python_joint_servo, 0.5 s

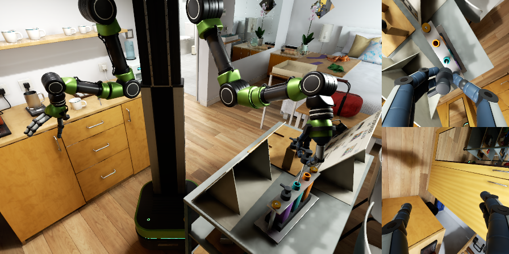R joints 47 -18 132 -12 -112 -21, 302 -481 198, 45 -45 -77, 74 -29 61, 126, tips 0 -75 146, 12 74 147, -12 74 147. L joints 36 29 90 19 -88 151, 572 536 275, -6 0 -100, 100 4 -6, 22, tips 0 20 144, 12 -20 146, -12 -19 146. Torso joints 813. Base. Camera 1130 156 744, -85 1 -53, 1 100 0
right.servo_j([0.817, -0.311, 2.306, -0.216, -1.958, -0.364])
right.gripper.move(0.126)
right.move_thumb(0.000, -0.075, 0.146)
right.move_index(0.012, 0.074, 0.147)
right.move_middle(-0.012, 0.074, 0.147)
left.servo_j([0.625, 0.514, 1.573, 0.336, -1.534, 2.642])
left.gripper.move(0.022)
left.move_thumb(0.000, 0.020, 0.144)
left.move_index(0.012, -0.020, 0.146)
left.move_middle(-0.012, -0.019, 0.146)
torso.move(0.813)
base.move(0.000, 0.000, 0.000)

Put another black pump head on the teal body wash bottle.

left.servo_j([0.625, 0.451, 1.458, 0.349, -1.368, 2.572])
left.gripper.move(0.007)
left.move_thumb(0.000, 0.004, 0.138)
left.move_index(0.012, -0.005, 0.141)
left.move_middle(-0.012, -0.005, 0.141)
